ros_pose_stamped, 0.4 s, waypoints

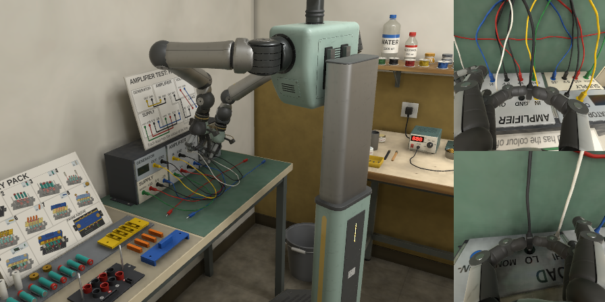R 630 19 38, 18 22 -96, -38 91 13, 8, tips 0 -13 128, 23 78 145, 0 12 132, -23 77 145. L 489 230 168, 22 14 -97, -23 97 8, 5, tips 0 13 128, 23 -77 145, 0 -10 131, -23 -76 146. Base. Camera -891 1245 815, 70 -61 -36, -66 -75 -3
right_pose: {position: {x: 0.6301, y: 0.0193, z: 0.0383}, orientation: {x: -0.188, y: 0.972, z: 0.089, w: 0.109}}
right_gripper: {position: 0.0080}
right_thumb: {thumb_x: 0.0000, thumb_y: -0.0135, thumb_z: 0.1281}
right_index: {index_x: 0.0230, index_y: 0.0781, index_z: 0.1454}
right_middle: {middle_x: 0.0000, middle_y: 0.0122, middle_z: 0.1320}
right_ring: {ring_x: -0.0230, ring_y: 0.0772, ring_z: 0.1452}
left_pose: {position: {x: 0.4893, y: 0.2299, z: 0.1675}, orientation: {x: -0.110, y: 0.985, z: 0.056, w: 0.119}}
left_gripper: {position: 0.0053}
left_thumb: {thumb_x: 0.0000, thumb_y: 0.0126, thumb_z: 0.1285}
left_index: {index_x: 0.0230, index_y: -0.0770, index_z: 0.1455}
left_middle: {middle_x: 0.0000, middle_y: -0.0104, middle_z: 0.1308}
left_ring: {ring_x: -0.0230, ring_y: -0.0765, ring_z: 0.1456}
base: {forward: 0.0000, left: 0.0000, turn_left: 0.000}

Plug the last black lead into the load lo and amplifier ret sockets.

right_pose: {position: {x: 0.6288, y: 0.0178, z: 0.0383}, orientation: {x: -0.188, y: 0.972, z: 0.089, w: 0.109}}
right_gripper: {position: 0.0127}
right_thumb: {thumb_x: 0.0000, thumb_y: -0.0167, thumb_z: 0.1280}
right_index: {index_x: 0.0230, index_y: 0.0780, index_z: 0.1455}
right_middle: {middle_x: 0.0000, middle_y: 0.0136, middle_z: 0.1309}
right_ring: {ring_x: -0.0230, ring_y: 0.0762, ring_z: 0.1452}
left_pose: {position: {x: 0.4893, y: 0.2299, z: 0.1675}, orientation: {x: -0.114, y: 0.985, z: 0.055, w: 0.118}}
left_gripper: {position: 0.0000}
left_thumb: {thumb_x: 0.0000, thumb_y: 0.0044, thumb_z: 0.1234}
left_index: {index_x: 0.0230, index_y: -0.0771, index_z: 0.1454}
left_middle: {middle_x: 0.0000, middle_y: 0.0045, middle_z: 0.1217}
left_ring: {ring_x: -0.0230, ring_y: -0.0766, ring_z: 0.1455}
base: {forward: 0.0001, left: -0.0002, turn_left: 0.000}
